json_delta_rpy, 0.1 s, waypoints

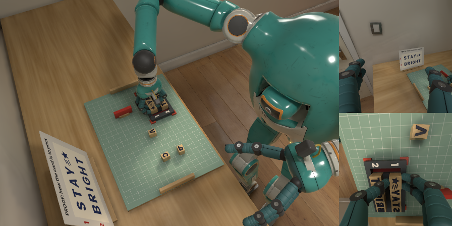R 371 -355 44, -5 -5 -100, 97 -25 -4, 23, tips 0 -20 145, 12 20 146, -12 20 146. L 519 136 382, 77 -54 -35, -58 -82 0, 126, tips 0 75 145, 12 -74 147, -12 -74 147. Base. Camera 760 251 904, -38 -49 -78, -75 66 -5

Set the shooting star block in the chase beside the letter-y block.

{"right": {"position": {"x": 1.0, "y": 0.3, "z": 6.0}, "rotation": {"roll": 0.2, "pitch": 0.3, "yaw": 0.0}, "grip": 0.22, "thumb": {"thumb_x": 0.0, "thumb_y": -1.1, "thumb_z": -0.3}, "index": {"index_x": 0.0, "index_y": 4.0, "index_z": 0.0}, "middle": {"middle_x": 0.0, "middle_y": 4.0, "middle_z": 0.0}}, "left": {"position": {"x": 0.0, "y": -0.3, "z": 0.9}, "rotation": {"roll": 0.1, "pitch": 0.1, "yaw": 0.0}}, "base": {"forward": -0.5, "left": 0.1, "turn_left": 0.0}}
